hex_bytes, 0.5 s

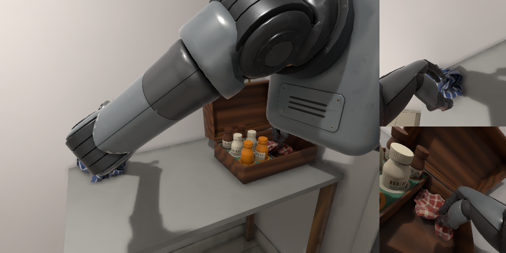R 353 469 893, -4 100 9, -39 -10 92, 0, tips 14 36 124, 24 49 125, 6 53 127, -13 47 121. L -299 443 781, 1 100 1, 62 0 -78, 56, tips 17 -11 123, 27 -83 125, 6 -83 124, -16 -83 121. Camera 537, -1 40 92, 100 3 0

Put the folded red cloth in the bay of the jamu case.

8005F292D72B8047FEFFF80080080080080080080080080080080080080080080080080080069F800800800800800800800800800800800800
